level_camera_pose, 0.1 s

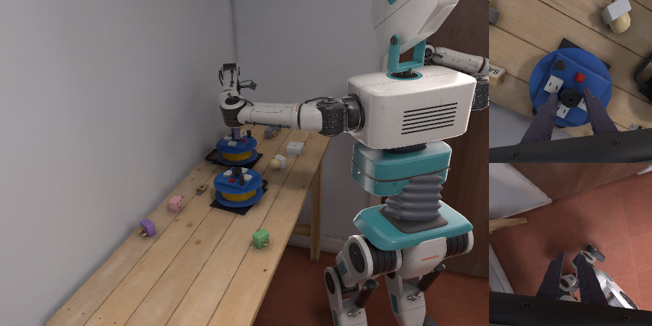R 636 635 1497, 0 100 0, 70 0 -72, 25. L -80 673 1526, 0 100 0, 25 0 -97, 45. Base. Camera 794, -3 47 88, 100 7 0
R659659624500600500570500428025 L480668632500600500525500403045 B500500500

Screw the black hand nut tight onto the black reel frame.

L480668632500600500525500403005
